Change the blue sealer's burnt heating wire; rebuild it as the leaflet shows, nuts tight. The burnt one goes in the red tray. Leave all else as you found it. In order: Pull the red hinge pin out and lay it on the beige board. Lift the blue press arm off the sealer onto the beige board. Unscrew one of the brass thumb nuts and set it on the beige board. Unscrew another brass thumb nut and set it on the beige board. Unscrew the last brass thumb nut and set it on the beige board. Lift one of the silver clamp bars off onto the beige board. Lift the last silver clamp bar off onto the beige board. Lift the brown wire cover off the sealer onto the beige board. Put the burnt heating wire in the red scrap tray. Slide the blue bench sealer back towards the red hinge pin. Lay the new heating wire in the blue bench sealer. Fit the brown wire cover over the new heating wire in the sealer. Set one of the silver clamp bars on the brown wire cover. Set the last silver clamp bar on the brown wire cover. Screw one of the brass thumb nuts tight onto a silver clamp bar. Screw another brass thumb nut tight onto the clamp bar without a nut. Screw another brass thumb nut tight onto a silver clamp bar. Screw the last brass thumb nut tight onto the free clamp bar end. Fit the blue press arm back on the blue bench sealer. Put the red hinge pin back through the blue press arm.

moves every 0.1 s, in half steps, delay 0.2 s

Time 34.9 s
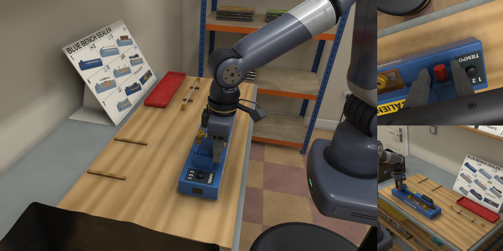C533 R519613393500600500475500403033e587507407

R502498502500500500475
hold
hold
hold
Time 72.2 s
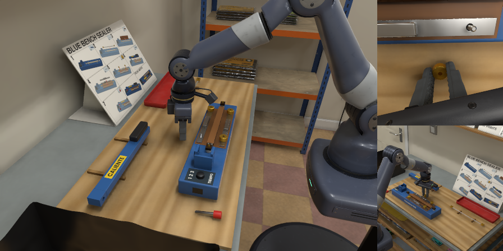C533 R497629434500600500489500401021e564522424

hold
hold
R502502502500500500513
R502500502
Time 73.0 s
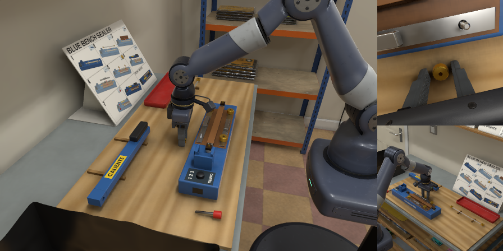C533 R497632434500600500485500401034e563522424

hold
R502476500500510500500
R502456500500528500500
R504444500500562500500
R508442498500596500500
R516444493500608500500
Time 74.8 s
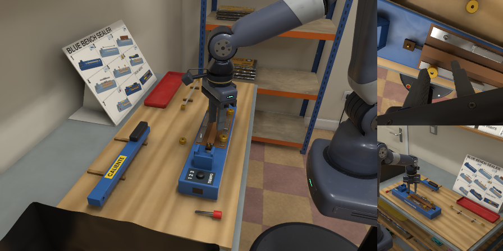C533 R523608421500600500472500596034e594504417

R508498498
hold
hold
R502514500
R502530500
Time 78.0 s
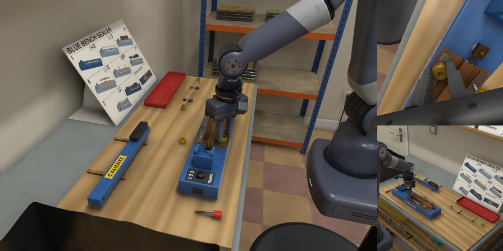C533 R526618419499600500429500429021e591505416

R502498500500384500500
R502498500500382500500
R502498500500382500500
R502498502500384500500
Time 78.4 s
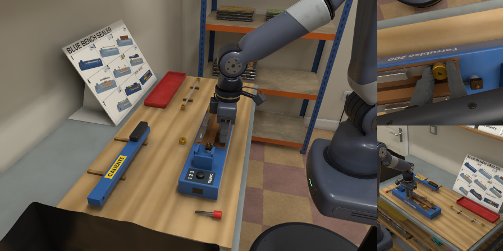C533 R526618419499600500511500401021e591505416

R502498502500382500500
R502498502500380500500
R502498502500382500500
R502498502500382500500
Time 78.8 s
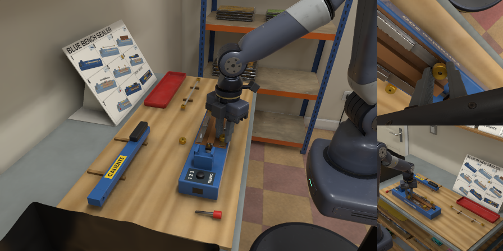C533 R526618419500600500584500446021e591505416

R502498502500384500500
R502498502500384500500
R502498502500382500500
R502498502500382500500
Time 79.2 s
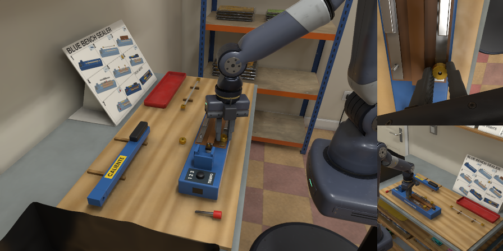C533 R526618419500600500595500532021e591505416

R502498502500382500500
R502498502500388500500
R502498502500432500500
R500498502500476500500
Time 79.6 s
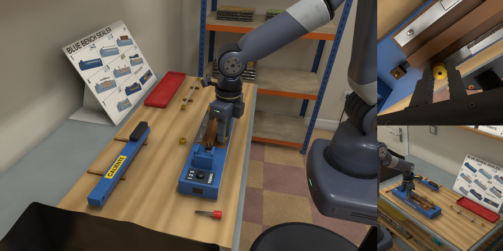C533 R526618419500600500536500593021e591505416

hold
hold
R500498502500500500510
hold
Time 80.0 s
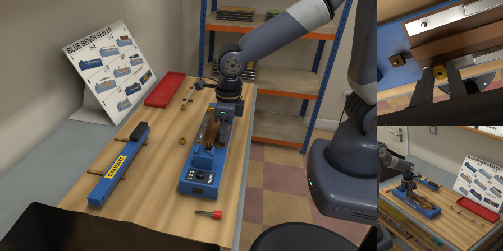C533 R526618419500600500526500597021e591505416

hold
R502500500
R502500500500508500500
R502494500500550500500
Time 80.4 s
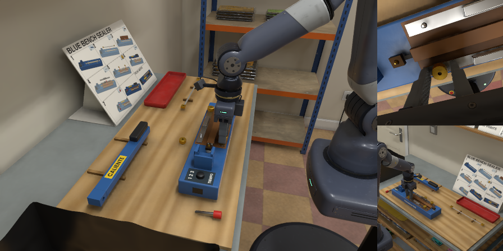C533 R526618419500600500526500597031e591505416

R502490500500594500500
R502492500500614500500
R502496500500618500500
R502498500500618500500
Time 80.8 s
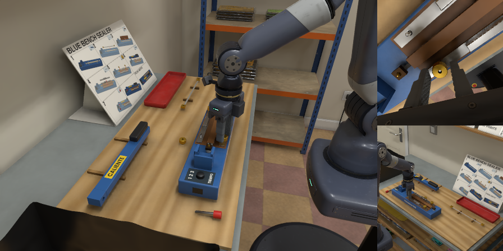C533 R526616419500600500576500566031e591505416

R500500500500618500500
R500500502500616500500
R502500502500618500500
R502498502500620500500
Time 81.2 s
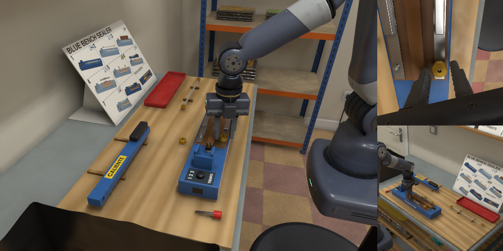C533 R526616419500600500598500482031e592505416

R500498500500618500500
R500500500500616500500
R502500500500618500500
R502500502500618498500
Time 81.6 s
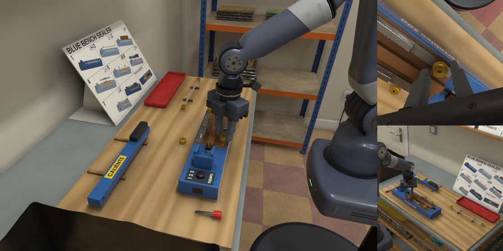C533 R526616419499600500547500412031e592505416

R502498502500618500500
R500500502500618500500
R502498500500618500500
R502500500500620500500
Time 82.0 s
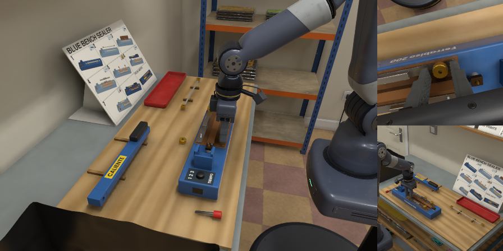C533 R526616419500600500451500413031e592505416

R502498500500620500500
R500500502500616500500
R500500502500616500500
R502498500500616500500
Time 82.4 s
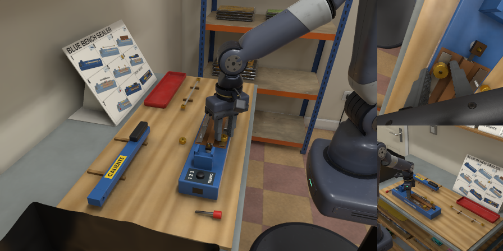C533 R526616419500600500403500474031e591505416

R502498500500618500500
R502498502500618500500
R500500502500618500500
R500504500502618500500
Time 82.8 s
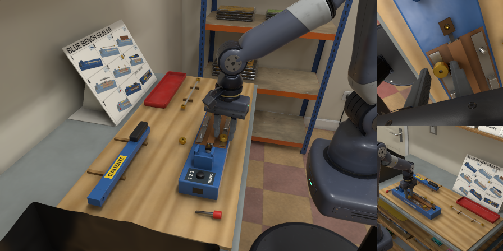C533 R526616419500600500419500559031e591505416

R502508500502610500480
R502506500500570500500
hold
R502500500
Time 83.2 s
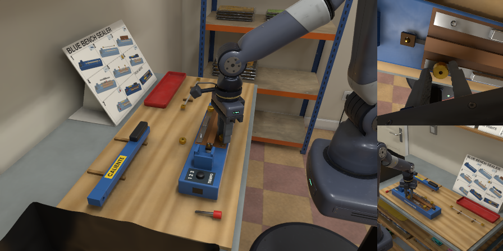C533 R526617419500600500480500598022e591505416

R502500500500492500500
R502500500500450500500
R502500500500406500500
R502500500500386500500
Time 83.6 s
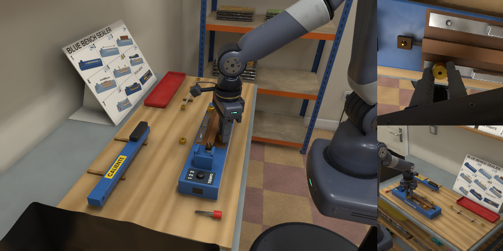C533 R526617419500600500466500594021e591505416

R502500500498382500500
R502500500498382500500
R502500500498382500500
R502500500500380500500
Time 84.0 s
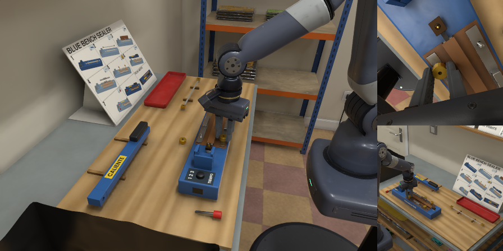C533 R526617419500600500406500534021e591505416

R502500500500382500500
R502500500498382500500
R502500500498382500500
R502500500500382500500
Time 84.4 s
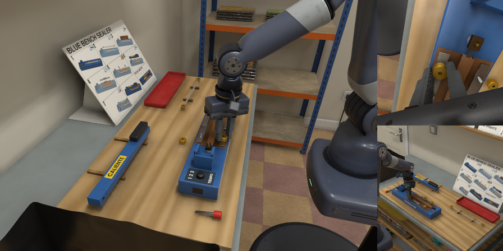C533 R526617419500600500415500447021e591505416

R502500500500382500500
R502500500500382500500
R502500500500382500500
R502500500500382500500
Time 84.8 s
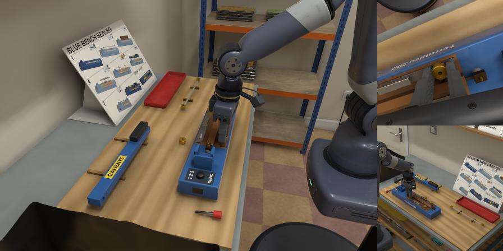C533 R526617419500600500499500400021e591505416

R502500500500382500500
R502500500500382500500
R502500500500384500500
R502500500500382500500
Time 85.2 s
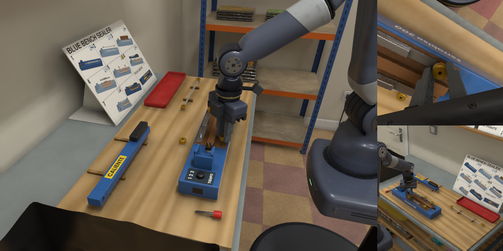C533 R526617419499600500570500429021e591505416

R502500500500382500500
R502500500500380500500
R502500500500382500500
R502500500500382500500
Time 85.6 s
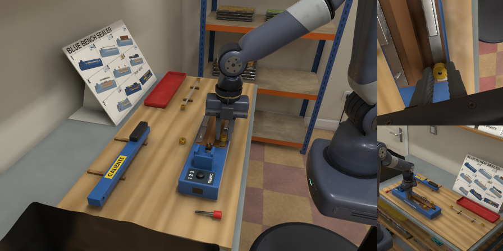C533 R526617419500600500598500522021e591505416

R502500500500382500500
R502500500500382500500
R502500500500390500500
R502500500500432500500
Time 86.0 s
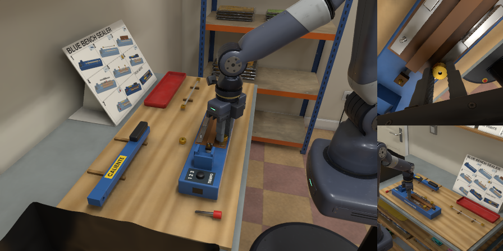C533 R526617419500600500545500589021e591505416

hold
hold
R502500500500500500500
hold
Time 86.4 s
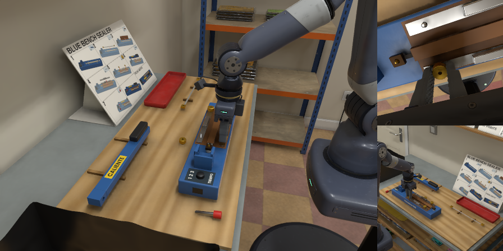C533 R526617419500600500526500597021e591505416

R502500500500500500510
hold
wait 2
R500498502500510500500
R500494502500550500500
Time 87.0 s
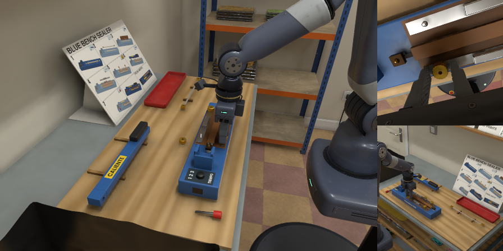C533 R526617419500600500526500597031e591505416

R502490502500594500500
R502492500500614500500
R500496500500618500500
R500500500500618500500
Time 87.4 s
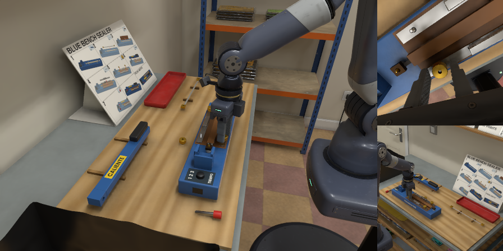C533 R526616419500600500568500573031e592505416

R500500502500620500500
R502500502500616500500
R502498502500618500500
R502498500500618500500
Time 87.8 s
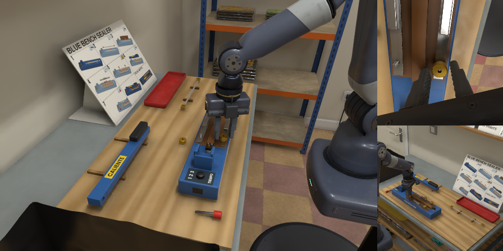C533 R526616419500600500600500493031e592505416

R500500500500618500500
R500500500500616500500
R502500502500616500500
R502498502500618500500
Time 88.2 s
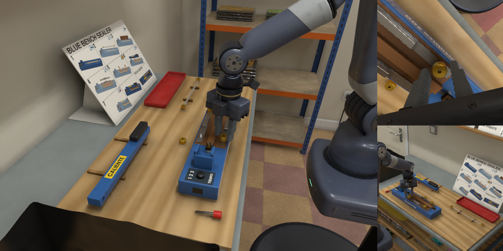C533 R526616419499600500557500418031e592505416

R502498500500618500500
R500500500500618500500
R500500502500618500500
R502498502500616500500
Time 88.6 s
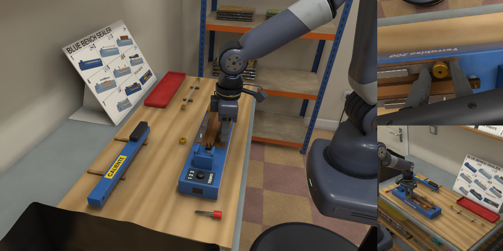C533 R526616419500600501471500404031e592505416

R502498500500618500500
R502500500500616500500
R500500502500618500500
R500498502500618500500
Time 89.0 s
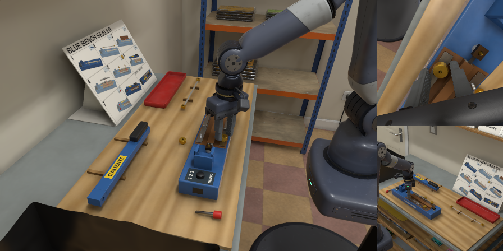C533 R526616419500600501404500474031e592505416

R502498500500616502500
R502500500500616502500
R502500500500618500500
R502504502500620500500
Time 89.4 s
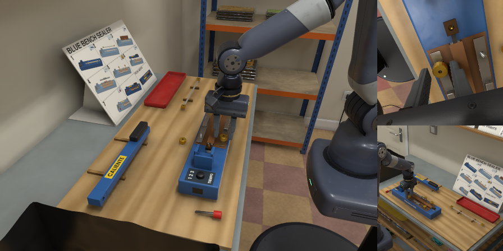C533 R526616419500600500413500549031e592505416

R500508502500610500480
R500506502500568500500
hold
R502500500
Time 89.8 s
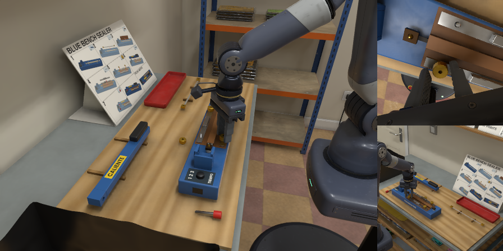C533 R526617419500600500477500597022e591505416

R502500500500492500500
R502500500500450500500
R502500500500406500500
R502500500500386500500
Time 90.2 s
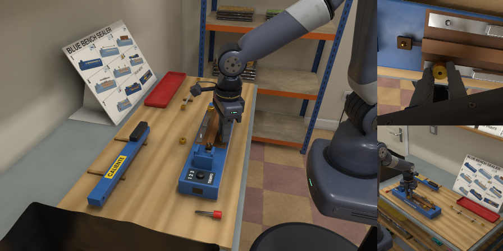C533 R526617419500600500466500594021e591505416

R502500500500382500500
R502500500500382500500
R502500500500384500500
R502500500498382500500
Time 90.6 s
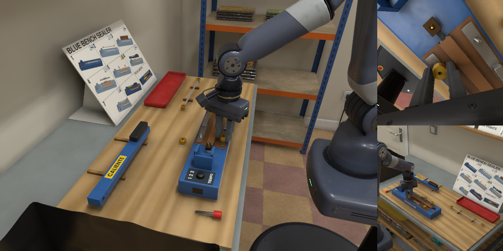C533 R526617419500600500410500544021e591505416

R502500500498382500500
R502500500500382500500
R502500500500382500500
R502500500498384500500
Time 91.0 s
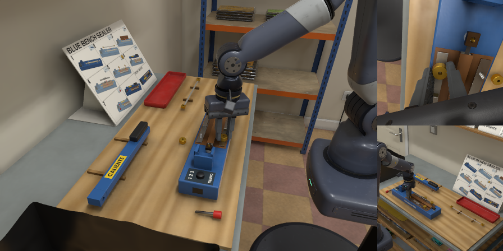C533 R526617419500600500410500457021e591505416

R502500500498382500500
R502500500500382500500
R502500500500382500500
R502500500500384500500
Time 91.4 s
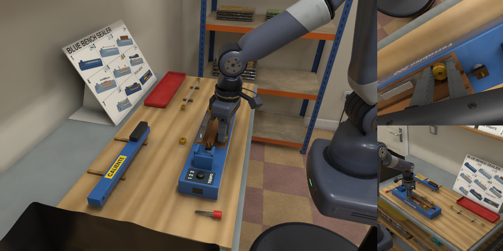C533 R526617419500600500477500403021e591505416

R502500500500382500500
R502500500500382500500
R502500500500382500500
R502500500500382500500
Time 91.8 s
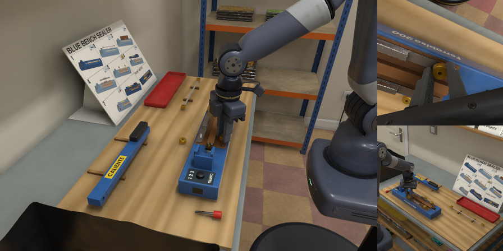C533 R526617419500600500562500421021e591505416

R502500500500384500500
R502500500500382500500
R502500500500382498500
R502500500500382498500
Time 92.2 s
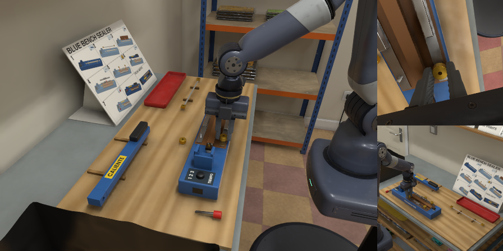C533 R526617419499600500600501499021e591505416

R502500500500380500500
R502500500500382500500
R502500500500392500500
R502500500500432500500
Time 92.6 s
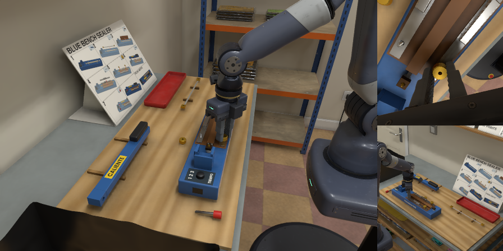C533 R526617419500600500563500578021e591505416

R502500500500476500500
hold
hold
R502500500500500500510
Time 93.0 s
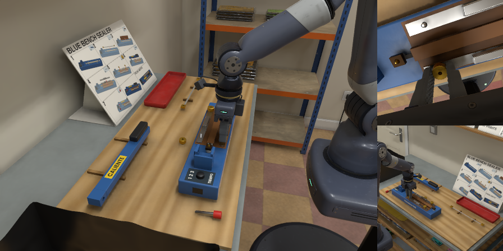C533 R526617419500600500526500597021e591505416

hold
hold
hold
R500498502500510500500
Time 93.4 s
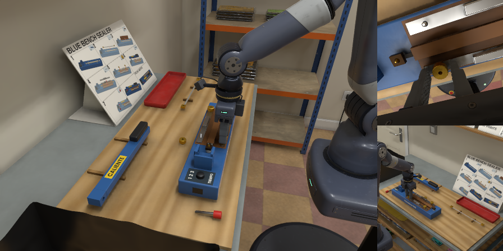C533 R526617419500600500526500597031e591505416

R500494502500550500500
R502490502500594500500
R502492500500614500500
R500496500500618500500
